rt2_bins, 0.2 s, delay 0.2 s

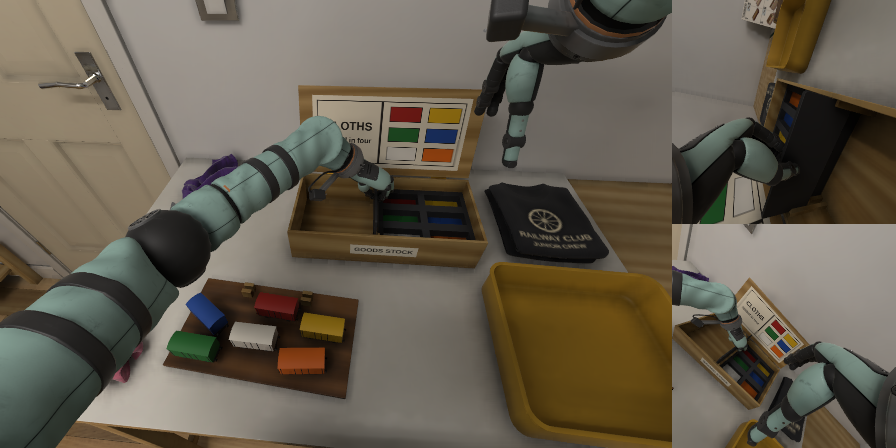R 467 -132 390, 0 0 -100, 100 0 0, 81, tips 13 -10 103, 18 89 104, 3 90 105. L 671 -29 111, 42 -8 -90, 11 99 -4, 1, tips 13 -32 104, 18 -46 105, 4 -45 106. Base. Head 5 38. Camera 160 7 564, 68 7 -73, 9 -100 -1

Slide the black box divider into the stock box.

0 128 128 128 128 128 128 0 128 128 128 128 128 128 128 128 128 128 128 124 128 128 128 254 128 128 128 128 128 128 128 128 128 128 128 128 128 128
